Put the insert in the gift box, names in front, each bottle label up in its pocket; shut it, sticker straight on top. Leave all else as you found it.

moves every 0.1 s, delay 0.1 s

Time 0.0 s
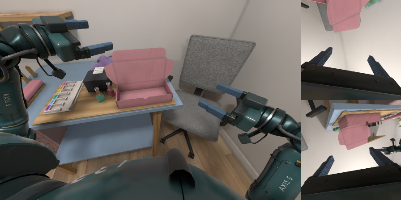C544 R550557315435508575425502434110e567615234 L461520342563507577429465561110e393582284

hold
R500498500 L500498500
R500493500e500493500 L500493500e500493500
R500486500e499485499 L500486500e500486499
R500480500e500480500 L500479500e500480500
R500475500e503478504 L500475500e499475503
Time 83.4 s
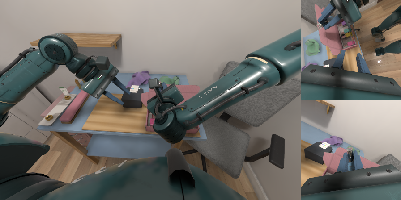C544 R513566336502524597580442513017e571509293 L476569318555583507452538421036e384557291

R518524501485508509500 L484521485499492507500
R519524501485508509500 L490513491499495504500
R519524500485508509500 L496505496500498502500
R518524500485508508500
R518524500484508508500e519509495 L500500501
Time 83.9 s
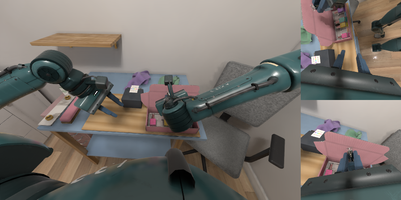C544 R523580336509551586591460514017e583516292 L470577312547587512458534416036e377553281

R517524500484508509500
R517523499485508509500
R518523499485508509500
R517523499485508508500
R517523498485508508500
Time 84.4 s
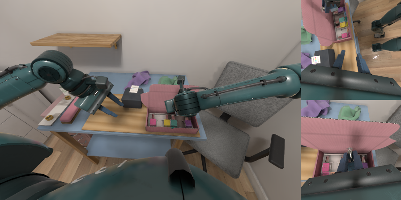C544 R532593336510575566598480508017e594523289 L470577312547588512458534416036e377553281

R516523498485508509500
R516523498485508509500e515509492
R516523498485508508500
R513521498487507507500
R509519499491505506500
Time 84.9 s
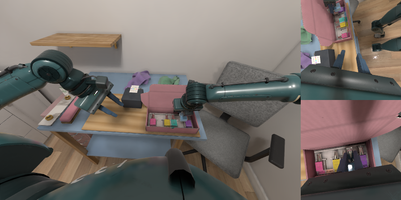C544 R541605335505591541600496496017e602529285 L470577312547587512458534416036e377553282

R506514499494503504500
hold
hold
hold
hold
R498509503502500499500
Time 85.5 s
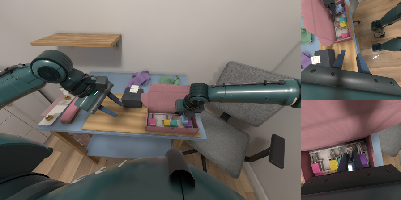C544 R543609335502594534600501493017e604533284 L470577312547587512458534416036e377553282

R497517505505500499500
R497519506505500500500
R498516505504499500500
R499514502503499500500
R499512500e497504502
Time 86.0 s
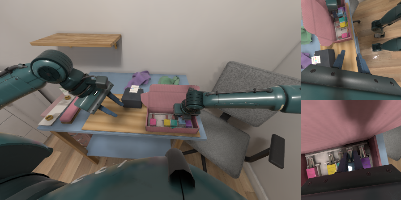C544 R542617337503592540600500493017e602538285 L470577312547588512458534416036e377553282

R500508499
R500505499499500500500
R500505499496500500500
R500506500493500500510
R500504500495500501507
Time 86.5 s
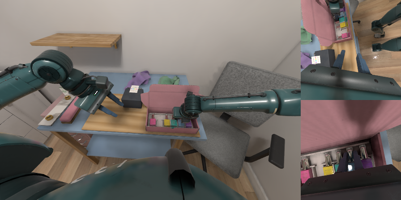C544 R542622337503592539600500493017e601539286 L470577312547587512458534416036e377553282

hold
hold
hold
hold
R500487497 L501496505497497497510
R499472494500499499516 L501491510494495494500
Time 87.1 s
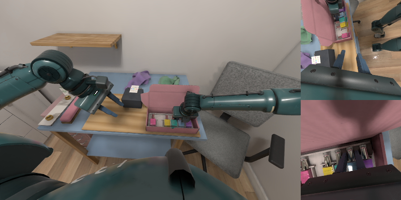C544 R541623337502594535600501494024e601540286 L470577312547588512458534416036e377553282

R499458493500497500500 L502488514491493491500
R499451494500494500500e509469490 L502486518490491489500
R499447497500492500500 L503484520489490488500
R498446499499490500500 L503483520489491488500
R499446500499489500500 L503483520489491488500
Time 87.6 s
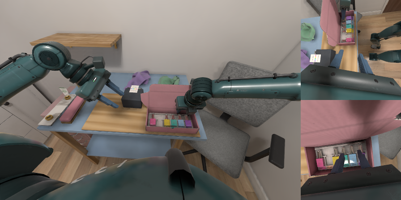C544 R541600334499593536600500502040e605527282 L471570321560580506476525406046e378553282

R498446500500488500500 L503483520489490487500
R498446500500488500500e504477488 L502483521489490487500
R499446501500489500500e503479489 L502483521489490488500
R499446501500489500500e502481490 L503483521489490488500
R499447501500488501500e499483492 L503483521489491488500
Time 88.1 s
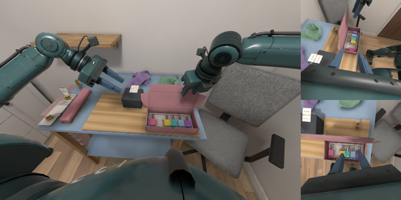C544 R540570334491593535597500524040e608515275 L473561332576565503497507400046e380556285

R500448506500487501500e497485495 L502483521489491488500
R502452514500487500500e493488500 L502483522489490488500
R506465529500487500500 L502483521489490488500
R510480542500486500500 L501484520490491489500
R513493550500487500500 L501487517492493491500
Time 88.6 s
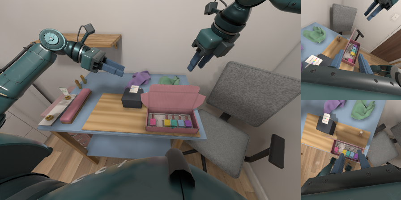C544 R541544340482593532589501546040e606508274 L474551343588547505514484402046e383559289

R514500552501488500500 L502490513494494493500
R514504551501488500500e472509524 L501495507
R513509549501487500500e467510524 L500498502499499499500e498497499
R510525539501486500500e474518521
R507541527501486500500e485526516
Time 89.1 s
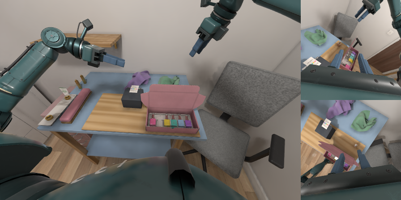C544 R549543367474593527575502566040e592513287 L474547349592539509520473406046e384559290

R504551514501487500500e498528509
R501554504501488500500e506528504
R500555500501488500500e508527501
R500555499501488500500
R500554499501489500500
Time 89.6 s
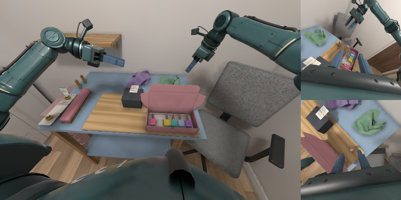C544 R550569374467592521556501583040e590528292 L474547349592539509520473406046e384559290

R500551499500490500500
R499541499500491500500
R499530499500493500500
R500516499
hold
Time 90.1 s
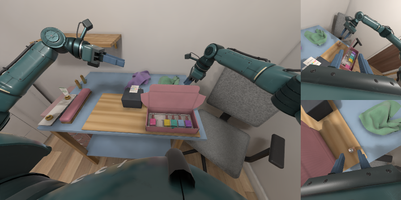C544 R550593374464592516541500591040e589541293 L474547349592539509520473406046e384559290

R500500500
hold
hold
R496508502501499501492
R492517504501499501490
R493522503
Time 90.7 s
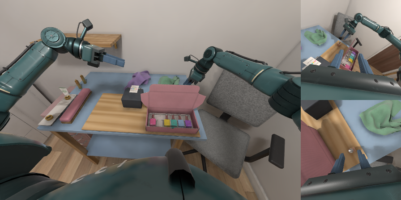C544 R550596374464592516540500592037e589543293 L474547349592539509520473406046e384559290

R498521501
R500517500
R500514500e498504500
R500508500
hold
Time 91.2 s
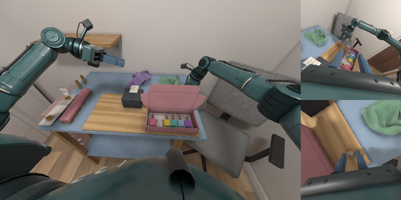C544 R548606375463592516540500592030e586548294 L474547349592539509520473406046e384559290

hold
R500500500500500500479
hold
hold
hold
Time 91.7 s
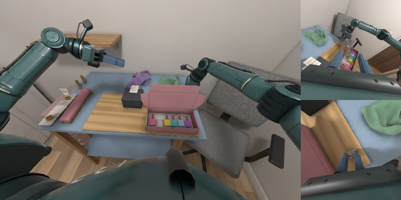C544 R548607375463592516540500592018e586548294 L474547349592539509520473406046e384559290

hold
hold
R499486500499500501500
R497471499498499503500
R489459495497498507500
R480453491494498512500
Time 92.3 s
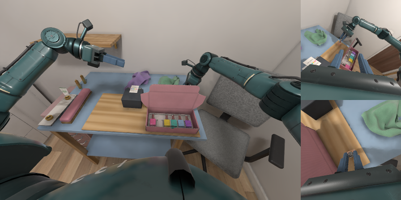C544 R547599374460591514539503592017e586546294 L474547349592539509520473406046e384559290

R474450489492497514500
R471451488491497515500e490485505 L502500500
R471451488492497516500e489486505 L513499500498501499500
R471450488492496517500e486486505 L527498499496502499500
R471451488491496517500 L540497499494502499500
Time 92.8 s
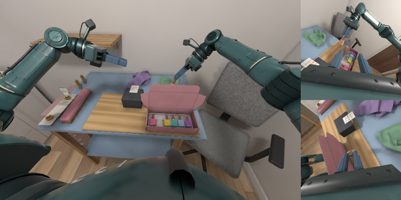C544 R532572368436577499529525592017e583538296 L478546349592538507519471406046e386559291

R472451487491497516500 L548495499493503499500
R478455484491497516500 L552494499492504499500
R487461481492496516500 L552495499492503499500
R502472475492496517500 L551496499493503499500
R516483470492497516500 L548496498493503499500
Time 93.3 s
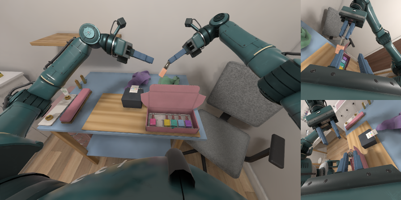C544 R521547359417553483512546588017e578534297 L505544348593537496513458410046e403562307

R522493472493498513500e540519484 L540499498495502499500
R519497477494498509500 L529502498497501499500
R510500487497498505500 L513502499
L503501500
hold
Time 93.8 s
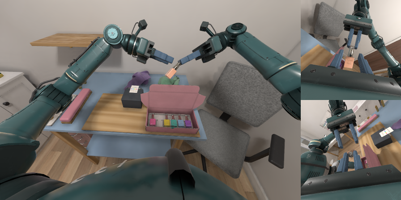C544 R530545348410536476500555584017e594542290 L520544347593536491510452413046e417562314

R500500500
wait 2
L508505498501499500492
L516510495501498500486e503502501
L518510495501498499500
L514506497
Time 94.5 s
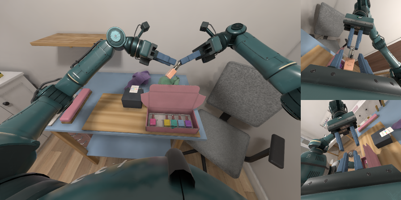C544 R530545348410536476500555584017e594542290 L522546347593536492511453413046e417563314

L508503498500500500500
hold
hold
L500500501500500500477
hold
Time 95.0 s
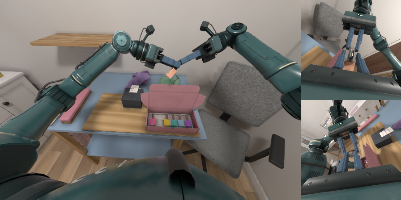C544 R530544348410536476500555584017e594542290 L527548345593535493512453412032e419563315

hold
hold
hold
hold
R500500500500500500513 L500500500
hold
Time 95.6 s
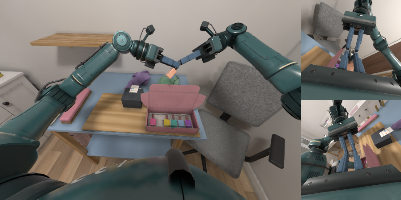C544 R530544348410536476500555584018e594542290 L527548346593535493511453412017e419563315

R500500500
hold
R503497501498501501500
R510492505494503501500
R513492505490506501506 L498503498500498502500
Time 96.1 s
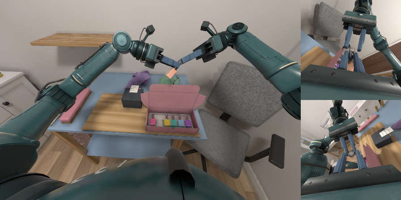C544 R531543349409535477501557582030e594542290 L528548346593535493512453412017e419563315

R511497501487508501500 L496508495499495504500
R510502497485510501500 L493513491498491507500
R510503495484510501500e517515488 L491518488496488510500
R509504495484510502500e516518487 L490521488496486512500
R508505495484510502500e515519486 L490523489496486512500
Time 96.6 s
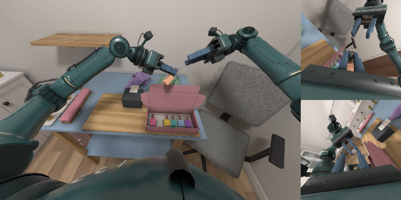C544 R537543348405528483511576564036e600545287 L524555342588547506531452418017e413561313

R509505495484510502500e516515485 L492525492496486512500
R509506495484510501500e517511483 L493526494496486512500
R508506494484510501500e515512485 L494527496496486512500
R508506494484510502500e513516484 L495528498496486513500
R509506495484510502500 L496528499496486513500
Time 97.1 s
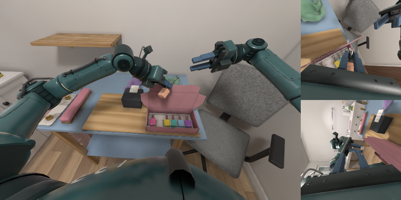C544 R541546345402521494518592534036e609553279 L520569338571566523561458433017e411558313

R509507495484510501500 L496529500496486512500
R508506494484510501500 L496529500496486512500
R508507494484510502500 L495529500496486512500
R509507495484510502500 L495528500497486512500
R509507495484510502500 L496529499497486512500
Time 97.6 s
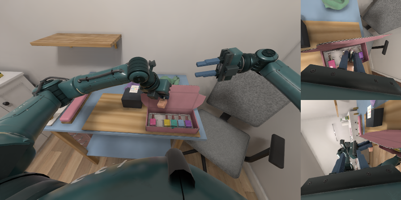C544 R546550342402518507518598501036e616557269 L518585338546582534585471455017e419558316

R509506494484510501500 L496529499496486513500
R509507494484510501500 L495528499496486513500
R509507495484510501500 L495528499496486512500e523503504
R509507495484510502500 L495528498496486512500e522504503
R510507494484510502500 L496526499497488510500e520505502
